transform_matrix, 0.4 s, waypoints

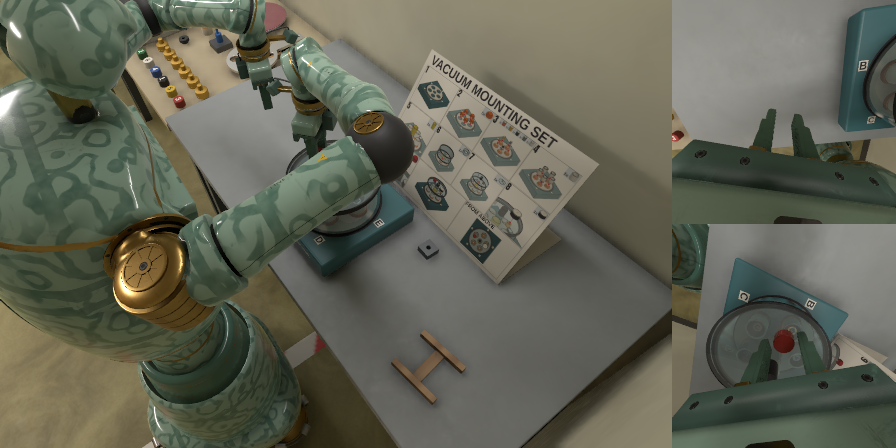R 438 13 162, 1 0 -100, 78 62 1, 38. L 430 225 165, 1 0 -100, -33 -95 -1, 23. Base. Camera 122 -597 842, 29 51 -81, 83 -56 -6
right matrix: -0.624 0.781 0.007 0.438 0.781 0.624 0.001 0.013 -0.004 0.006 -1.000 0.162; gripper: 0.038
left matrix: 0.945 -0.326 0.013 0.430 -0.326 -0.945 0.001 0.225 0.012 -0.005 -1.000 0.165; gripper: 0.023
base: 0.000 0.000 0.000

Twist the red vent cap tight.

right matrix: -0.594 0.804 0.006 0.439 0.804 0.594 0.000 0.013 -0.004 0.005 -1.000 0.158; gripper: 0.016
